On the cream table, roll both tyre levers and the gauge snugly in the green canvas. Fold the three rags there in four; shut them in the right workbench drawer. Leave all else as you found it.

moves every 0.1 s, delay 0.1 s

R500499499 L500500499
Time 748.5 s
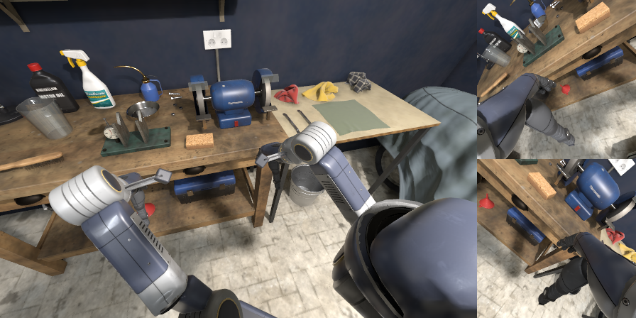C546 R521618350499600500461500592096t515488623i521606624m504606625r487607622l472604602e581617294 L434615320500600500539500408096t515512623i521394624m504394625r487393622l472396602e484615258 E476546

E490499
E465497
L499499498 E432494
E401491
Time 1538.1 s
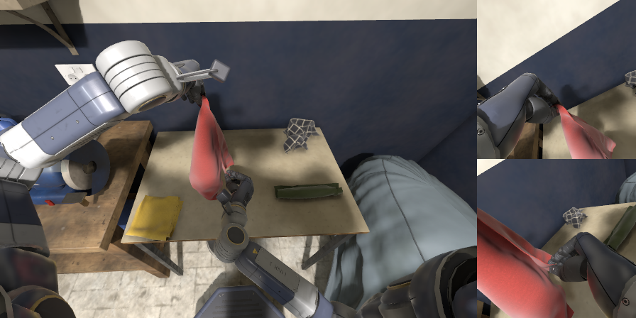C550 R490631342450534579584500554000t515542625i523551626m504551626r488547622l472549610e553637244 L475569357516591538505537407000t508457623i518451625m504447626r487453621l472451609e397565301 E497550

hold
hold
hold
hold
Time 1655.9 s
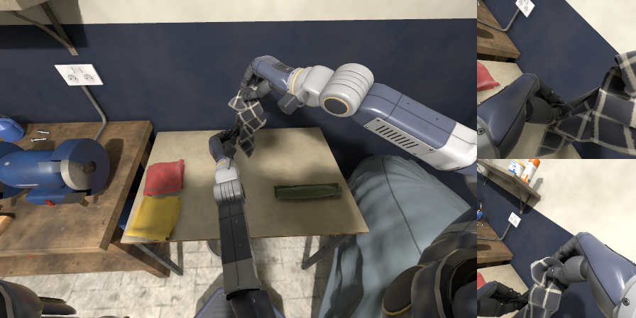C550 R502569363450576542453436561001t516537626i522553626m504553626r487549622l472549609e607566292 L493610369550514586586500450000t515461625i522449626m502453626r488453622l473451610e505603235 E497550

R499508499493506506500 L492503497499507501500e477530500
R498511499492506507500 L490505497499508502500
R498512499491506507500 L488507496499508502500
R499513499491507507500 L487508496498508502500
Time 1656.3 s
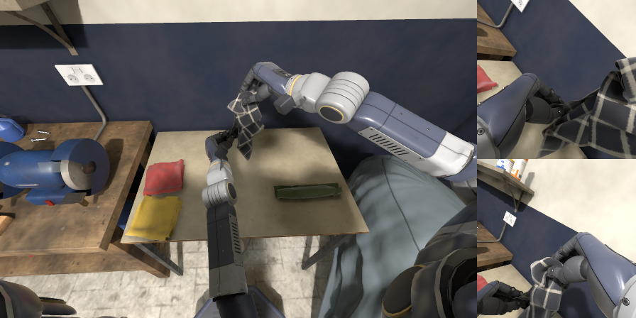C550 R502573363447576538464439571001t516537626i522553626m504553626r487549622l472549609e606574292 L490612368557516580581501442000t514461625i522449626m502453626r488453622l473451610e493618235 E497550

R500515498492507507500 L487508495498508502500
R500517498492506507500 L486509495499508501500
R500518498491506507500 L485509495499508501500
R500519498491507506500e495519497 L484509495499508502500
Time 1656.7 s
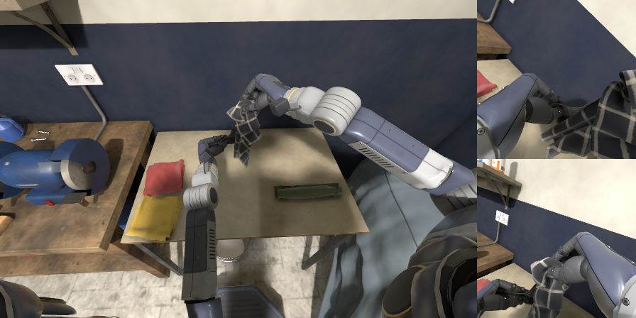C550 R502581363441574533480447582001t516537626i522553626m504553626r487549622l472549609e603585291 L484617366567520571573501431000t514461625i522449626m502453626r488453622l473451610e474630236 E497550

R500519499491507506500 L484509495499509502500
R499520499491506507500 L484509495499509502500
R499522498491506507500 L484510494498508502500
R499522498492507507500 L484510494498508502500
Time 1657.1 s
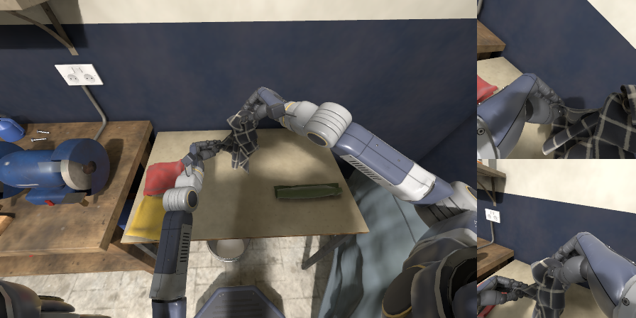C550 R502590362436571529493457590001t516537626i522553626m504553626r487549622l472549609e601595289 L478621364575524562563502422000t514461625i522449626m502453626r488453622l473451610e453636238 E497550

R500522498492507506500 L485509494499508502500e484502501
R499522498491506507500 L486509494499508501500e497500501
R499522499491506507500 L486508495498508501500e509499504
R499522499491507507500 L486508496498507502500e524498510
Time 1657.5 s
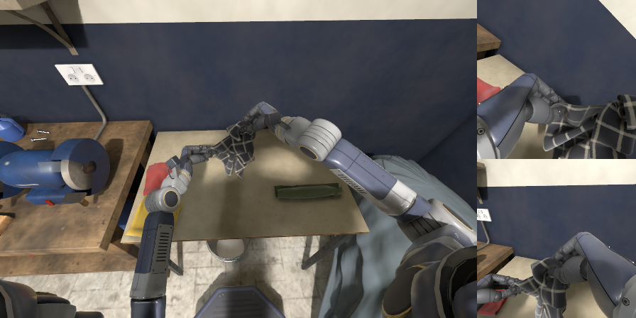C550 R502600362431568526506470595001t515537626i522553626m504553626r487549622l472549609e596605285 L471626362581527551553501415000t514461625i522449626m502453626r488453622l473451610e450637239 E497550

R498520498492507506500 L490511493498508502500e525497508
R498516498493505505500 L495522485496507501500e482502491
R498512498494504505500 L493520486496505501500e431503485
R497510498495504504500 L490497500501505501500e410496502
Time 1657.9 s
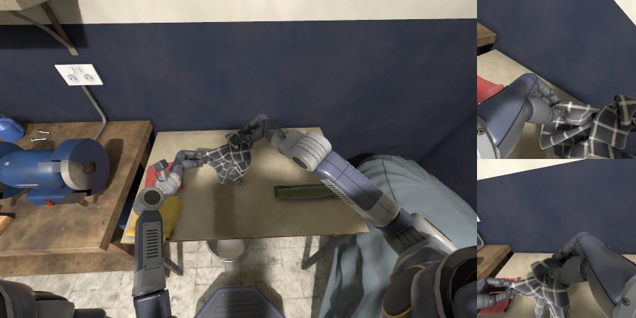C550 R501607362428565525516480597001t515537626i522553626m504553626r487549622l472549609e592612281 L468632358585531542545498411000t514461625i522449626m502453626r488453622l473451610e441637236 E497550

R496511499494505505500 L491485507503506501500e430490515
R497514499492506506500 L494492504501508501500e460491514
R499514499491507507500 L494503499499508502500
R500512498492506507500 L495503497499508502500
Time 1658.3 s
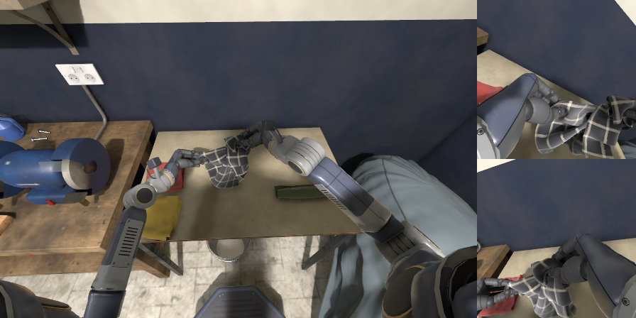C550 R500613362424560524526494596001t515537626i522552626m504553626r487549622l472549609e588617279 L465631359589533532534500406000t514461625i522449626m502453626r488453622l473451610e420634242 E497550

R500507497495504504500 L496502497
R500502498498502501500 L498500498500502500500
R500499499
hold
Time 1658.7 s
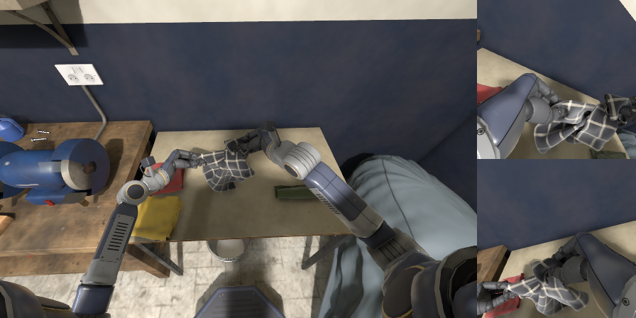C550 R500615362422558524530500595001t515537626i522552626m504553626r487550622l472549609e586619278 L464631359590534528530500405000t514461625i522449626m502453626r488453622l473451610e417632243 E497550

hold
hold
L501500499
hold
